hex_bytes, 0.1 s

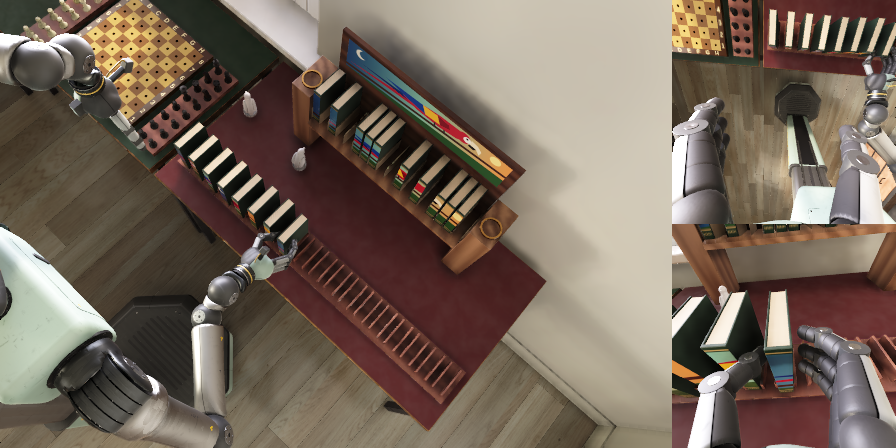R -63 1430 397, 61 42 67, 74 0 -67, 32, tips 0 -26 145, 23 24 147, 0 24 147, -23 24 147. L -414 1045 552, 0 100 0, 74 0 -67, 126, tips 0 76 145, 23 -74 147, 0 -74 147, -23 -74 147. Base. Camera 1552, 6 95 30, 100 -6 0

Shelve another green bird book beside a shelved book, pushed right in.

800800800800800800BD9800800800800800800800800800800800800800800800800800800000800800800800800800800800800800800800800800800
